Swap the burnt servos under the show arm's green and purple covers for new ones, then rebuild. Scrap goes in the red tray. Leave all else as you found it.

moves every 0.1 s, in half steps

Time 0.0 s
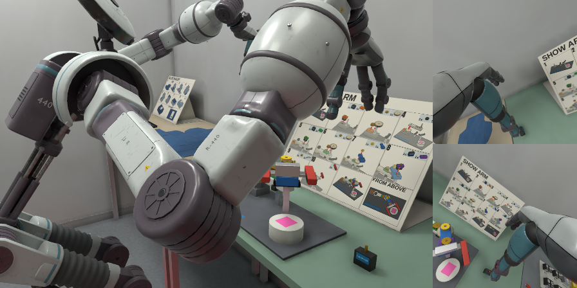C517 R572533426500600500582500558119t521486652i530630654m506630655e489557355 L539526581499600500418499443119t522514652i530370654m506370654e434499642

hold
B497498496
B488492485
B476484469
B464477454
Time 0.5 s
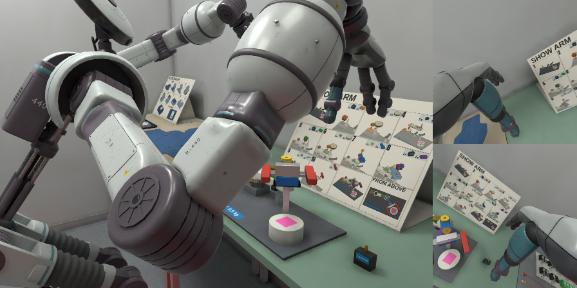C517 R566533410499600499585501553119t521486652i530630654m506630655e482556346 L542527567499600499415498447119t522514652i530370654m506370654e438499635

B455472443
B450470436
B449469435
B452471438
B458474446
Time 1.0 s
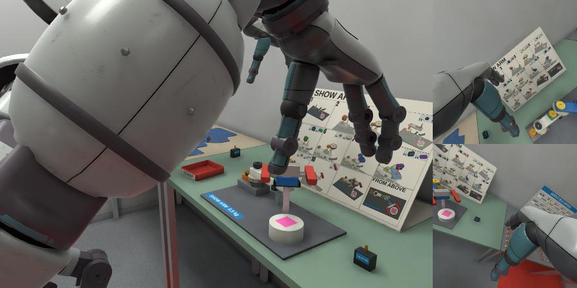C517 R530534344500600500594500533119t521486652i530630654m506630655e437557303 L541526502499600501406499467119t522514652i530370654m506370654e456499594

B467480457
B479486472
B491494487
hold
hold
